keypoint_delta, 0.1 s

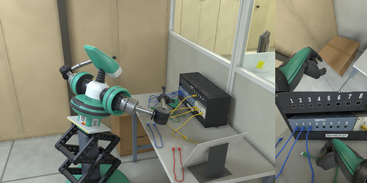R 296 985 1910, 2 77 64, 100 -4 2, 15, tips 15 26 124, 15 68 126, 6 44 74, -10 40 66, -21 39 60. L -232 815 2200, 22 98 -2, -10 0 -100, 14, tips 15 -27 124, 15 -68 126, 6 -43 74, -10 -40 66, -21 -39 59. Base. Camera 1776, 0 41 91, 100 0 0

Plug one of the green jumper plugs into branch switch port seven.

R499504527496499500505499500t500500500i500500500m500499500r500501500l500500500 L500500500499500496500500505t500500500i500500500m500500500r500500500l500500500 B500500500
